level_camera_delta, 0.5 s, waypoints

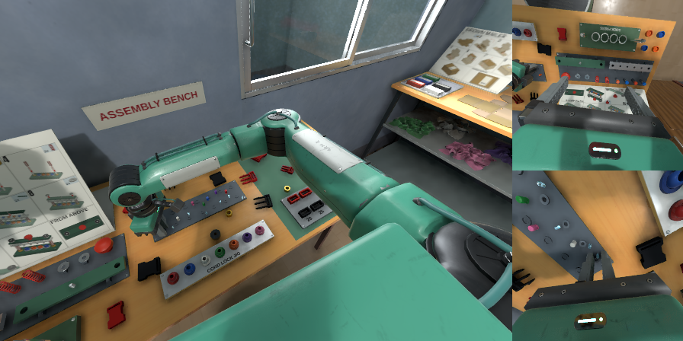R -276 546 264, 1 100 -1, 7 -1 -100, 15. L -501 284 54, 1 100 -1, -91 0 -42, 110. Base. Camera 570, 0 74 68, 100 0 0

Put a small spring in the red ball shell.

R501500500500500501491 L500500500500500500500 B500500500
